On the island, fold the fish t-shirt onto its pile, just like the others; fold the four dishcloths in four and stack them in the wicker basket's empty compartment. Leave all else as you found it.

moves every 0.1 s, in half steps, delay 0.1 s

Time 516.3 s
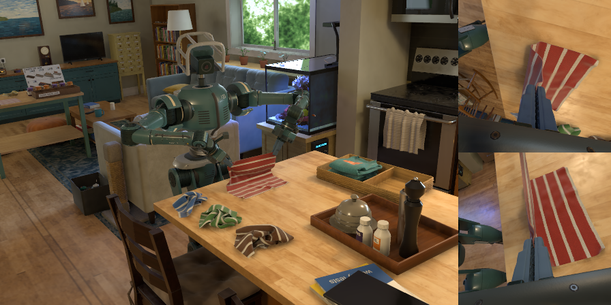C519 R492682718551572547554516417003e392637707 L543683751451586484554516417002e585636832

R519518470507500507500 L519520470509500504500
R519520470508500509500 L519520472509500506500
R519522470508500509500 L521524471511500506500
R519524472510500508500 L519524472511500506500
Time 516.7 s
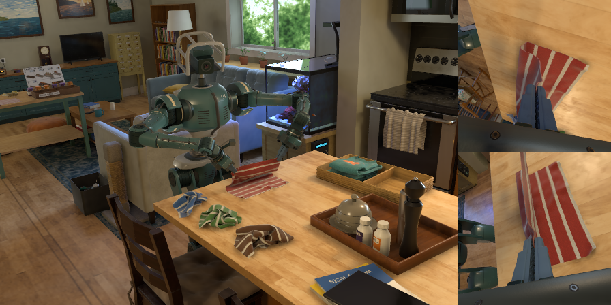C519 R496687711546572552553525419003e401638705 L548687745447584491553524418002e582638823

R517528474509500506500 L515530475511498506500
R516530477509500506500 L516532477512498508500
R516530477512500508500 L516532477512500508500
R515532475512500508500 L516532477511500506500
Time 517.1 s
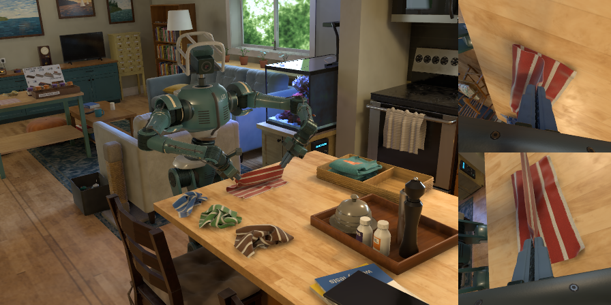C519 R500693706542570558552534421003e411643704 L552694739442581498551534421002e578642813

R516532477510500508500 L514532477511500506500
R513534481508500509500 L511534482509500506500
R509536486506498509500 L509532486509500504500
R509534486505498507500 L510532488509500504500
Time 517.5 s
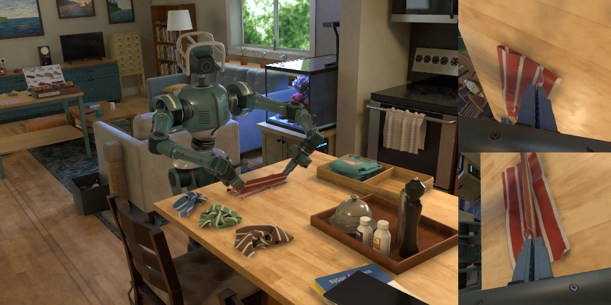C519 R503701701538568563549543424003e421647705 L555701734438578504549543424002e572647803

R508532488505498507500 L508530488507500503500
R505520493 L505518493504500501500
L502506498
L500500500
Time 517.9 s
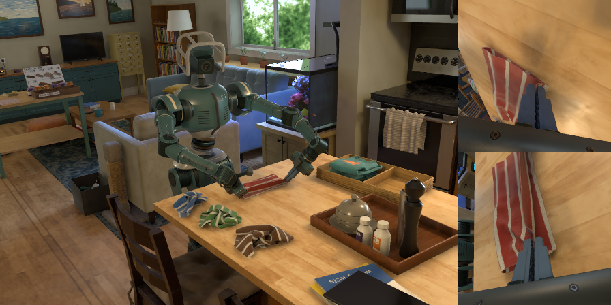C519 R505706699534567566549547426003e427650706 L556706732437577507548547426002e567649798

hold
hold
hold
R500500498
R499500496
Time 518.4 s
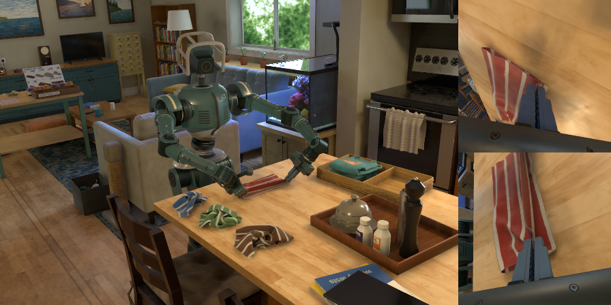C519 R504706699534567565549547426003e427650706 L556706732437577507548547426002e567649798

hold
hold
hold
R494488509495500497500 L496488509496500499500
R487476519493502493500e447478490 L489476518491500496500
